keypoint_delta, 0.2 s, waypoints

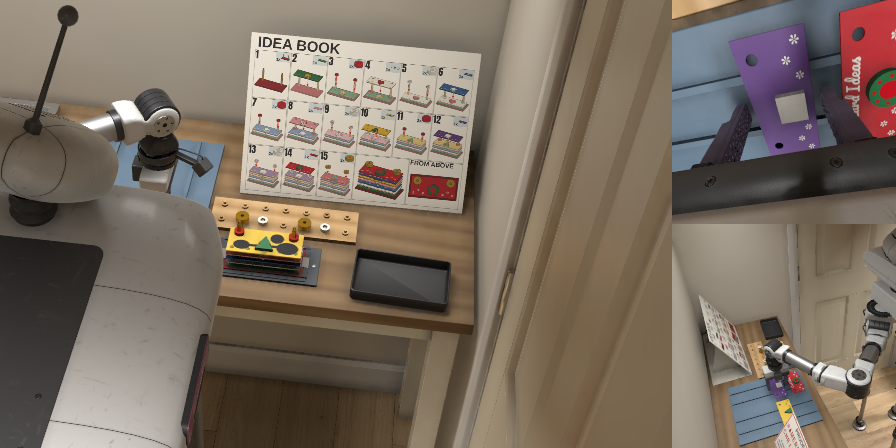R -217 1408 1482, 0 100 0, -8 0 -100, 70. Base. Camera 1434, 5 69 72, 100 -7 0

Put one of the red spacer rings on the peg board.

R501482499499500460505500540 B500500500
